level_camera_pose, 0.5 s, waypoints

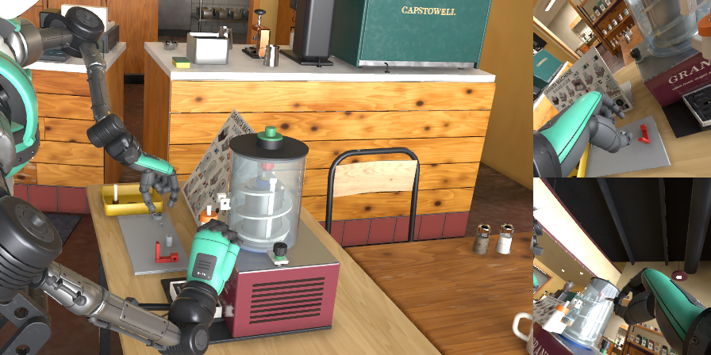R -37 516 1050, 26 14 96, 4 -99 13, 2, tips 15 36 124, 16 60 125, 7 45 62, -10 43 56, -22 42 51. L -190 622 1408, 10 99 5, -86 11 -49, 17, tips 15 -24 124, 15 -69 125, 6 -43 74, -10 -40 66, -22 -39 59. Base. Camera 790, 3 36 93, 100 -8 0
R491629512526514596504401513002t500500500i500500500m500500500r500500500l500500500 L452655602510599505414511451017t500500500i500500500m500500500r500500500l500500500 B500500500

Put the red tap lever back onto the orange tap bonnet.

R491629512526514596504401513000t501512496i502486495 L450676606513599504405514470017t500500501
